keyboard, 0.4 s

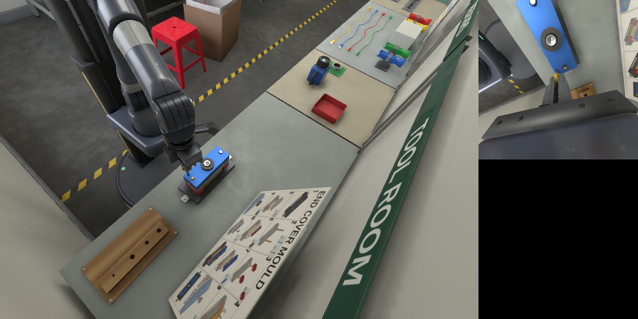R -102 572 322, -1 100 0, 66 0 -75, 5. Base. Camera 721, 8 85 52, 100 -9 0

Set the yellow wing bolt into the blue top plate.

> a1 f10 x5
